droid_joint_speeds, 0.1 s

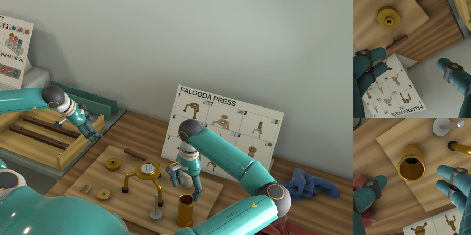R joints 97 59 -61 112 100 -99 11, 421 -136 165, -1 0 -100, 44 90 -1, 68, tips 0 -43 146, 12 41 147, -12 42 147. L joints 93 95 -67 122 -93 59 99, 510 276 204, 54 -20 -81, 64 73 25, 70, tips 0 44 145, 12 -43 147, -12 -43 147. Torso joints 459. Base. Camera -485 -483 1160, 74 32 -59, 43 -90 4

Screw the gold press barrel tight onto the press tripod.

[-0.01, 0.02, 0.00, 0.02, 0.00, 0.01, 0.00, 0.46, 0.000, 0.000, 0.000, 0.000, 0.000, 0.000, 0.000, 0.000, 0.000, 0.00, 0.00, 0.00, 0.00, 0.00, 0.00, 0.00, 0.45, 0.000, 0.000, 0.000, 0.000, 0.000, 0.000, 0.000, 0.000, 0.000, 0.000, 0.000, 0.000, 0.00]
